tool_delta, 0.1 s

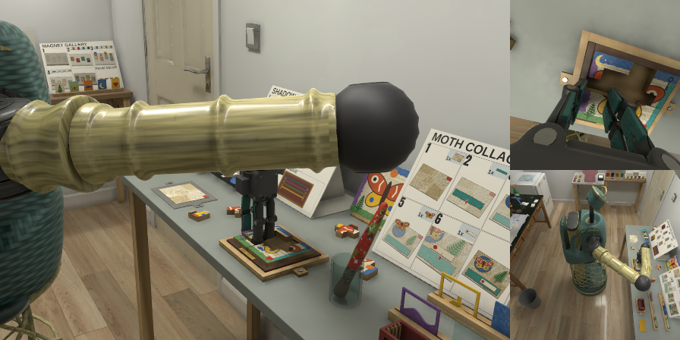R 11 511 1083, 0 100 0, 52 0 -86, 38. Camera 1355, 0 33 95, 100 -1 0

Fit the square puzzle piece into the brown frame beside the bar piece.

R500499505500500500494
